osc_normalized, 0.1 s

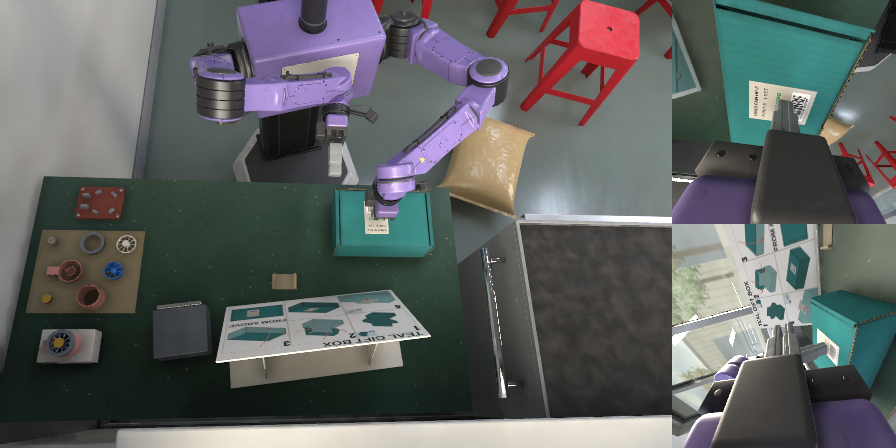R 395 -44 199, 93 -28 -24, -23 7 -97, 5. L 495 48 107, 0 0 -100, -96 29 0, 0. Base. Camera 846 -299 1214, -30 20 -93, 30 95 11

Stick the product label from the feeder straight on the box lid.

[0.002, -0.003, -0.003, 0.000, 0.000, 0.000, 0.05, -0.020, 0.011, -0.029, 0.000, 0.000, 0.000, 0.99, 0.000, 0.000, 0.000]
